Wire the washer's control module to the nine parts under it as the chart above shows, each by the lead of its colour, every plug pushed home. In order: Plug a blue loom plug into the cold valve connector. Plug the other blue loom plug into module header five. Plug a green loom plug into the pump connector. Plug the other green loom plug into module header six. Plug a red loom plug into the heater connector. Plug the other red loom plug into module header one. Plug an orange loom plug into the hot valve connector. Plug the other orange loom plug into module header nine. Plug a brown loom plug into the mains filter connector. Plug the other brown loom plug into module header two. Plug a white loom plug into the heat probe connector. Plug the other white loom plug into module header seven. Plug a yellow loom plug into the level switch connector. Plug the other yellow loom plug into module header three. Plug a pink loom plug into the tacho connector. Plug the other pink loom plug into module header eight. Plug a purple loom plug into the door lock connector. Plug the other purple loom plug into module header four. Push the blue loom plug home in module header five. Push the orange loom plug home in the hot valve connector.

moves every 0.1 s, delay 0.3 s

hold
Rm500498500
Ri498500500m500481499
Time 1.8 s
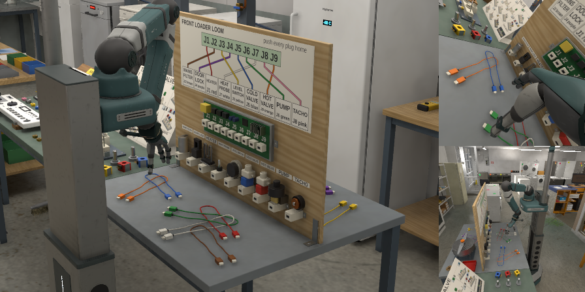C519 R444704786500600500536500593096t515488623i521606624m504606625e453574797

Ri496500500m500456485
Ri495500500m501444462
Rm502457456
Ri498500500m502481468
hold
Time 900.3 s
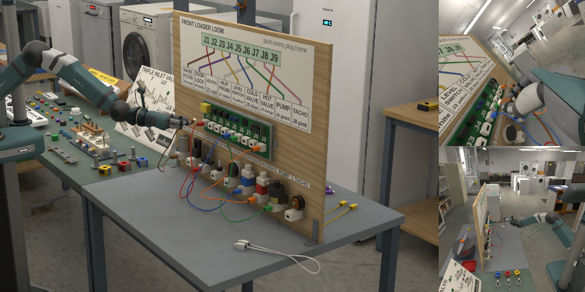C519 R470667795592517535534506406006t516532624i515560626m506545562e338614826

R474518530496496506500t500507498
R476523537496494507500i501491497
R498525540497493506500t500509497i502490496
R524523541498492503500t500511497i502488496
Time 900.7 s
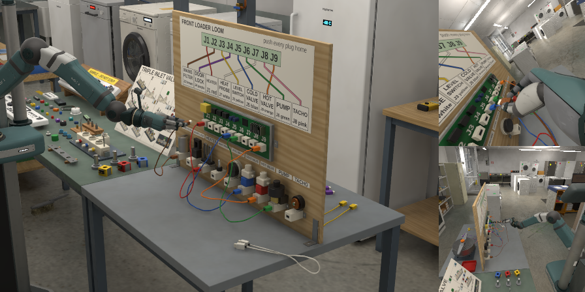C519 R464670800591521537536506407006t516532624i515560626m506545562e336612827

R539519537499493502500t500510498i501491497
R540511531500494501500t500508498i501493498
R530503522500496500500t501509497i502491497
R519500513t501511497i502489497
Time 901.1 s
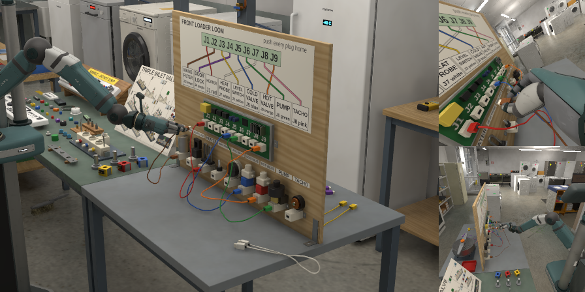C519 R467681817585529545545505411006t516532624i516560625m506545562e338613832

R509499505t501512496i502488496
Rt501507498i501493497
R500499501500500500500i501493498
Rm500500501
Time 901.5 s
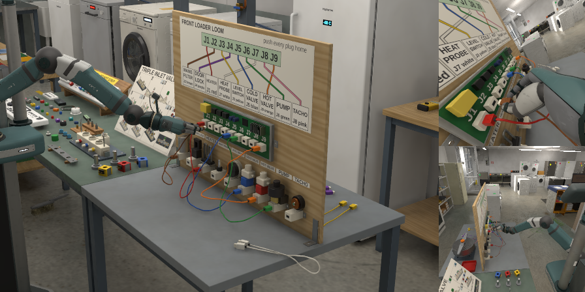C519 R479683825582530549550505413006t516532624i516560625m506545562e346621834

R500500500
hold
hold
hold
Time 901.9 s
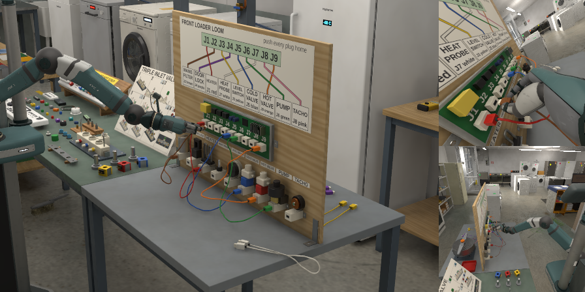C519 R479683826582530549550505413006t516532624i516560626m506545563e347622835

hold
hold
R489496493500501499500
R477493486500502500500
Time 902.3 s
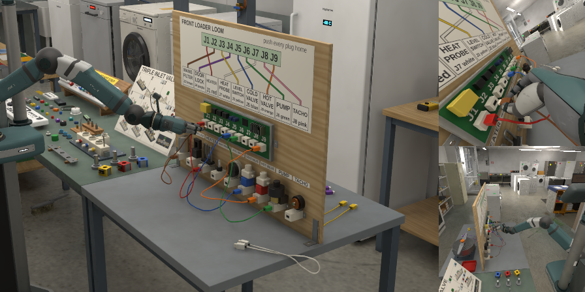C519 R479683826582530549550505413006t516532624i516560626m506545563e347622835

R464495478500504500500
R457503476500504500500t501508498i501491497
R460521486499503501500t501510498i501490497
R465538498498501502500t501511497i501488496
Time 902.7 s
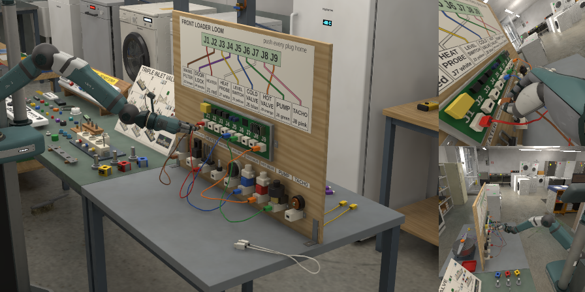C519 R472681822583529547548505412006t516532624i516560626m506545563e344618834

R470547506498499502500t501513496i502487495
R471550509498499502500t501511497i502488496
R471551509497498502500t500506499i501493498m500500499
R472550509497498502500
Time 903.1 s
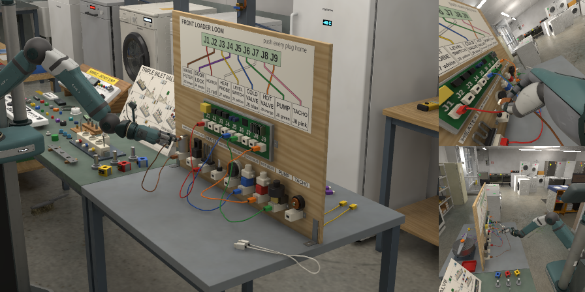C519 R457690817585531543545504411005t516532624i516560625m506545563e338613832

R472550510498499502500m500500501
R472550509498499502500t501507498m500500501
R473551509498498502500
R477550509498498501500
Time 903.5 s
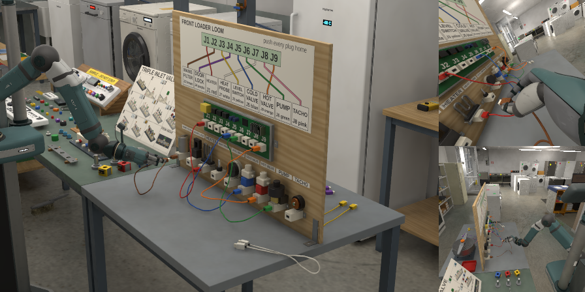C519 R443714821583536544546502411006t516531625i516560625m507545562e344619831

R490544508499498501500
R502537507t499508498
R508523507500498500500
R508509506
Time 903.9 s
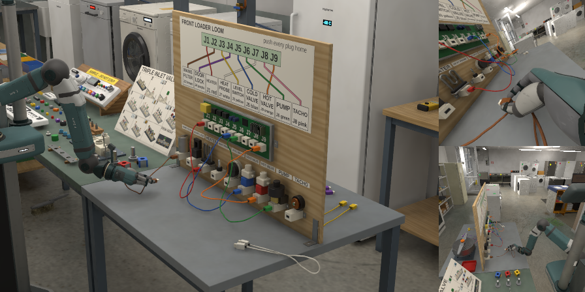C519 R432736825581539545548500412006t517531624i516560625m507545563e352631830

R505502503
Rt500509497i502491497
Rt500511497i502489497
Rt500512496i502488496
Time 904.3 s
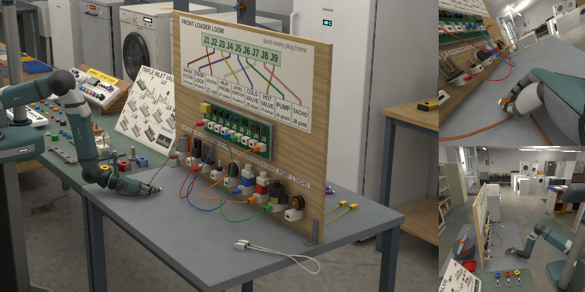C519 R435744828580538546550500413006t516532624i516560625m507545563e357641831

R500500500t500514496i502487496m500500499
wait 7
Rt500513496
Rt500506498i500494498
Rt500499500i500501500
Rt500498500i500502500
R500500500t500496500i500504500
Rt500492500i500509500m500499503
Rt499492500i499509500m500499506
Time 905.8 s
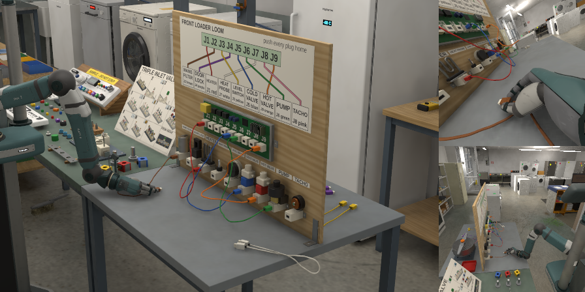C519 R436744828580539546550500413006t517531624i516560626m507545562e357641831

Rt499496500i499506500m500500507
Rm500500506
Rt499501500m500500506
Ri500499500m500499504
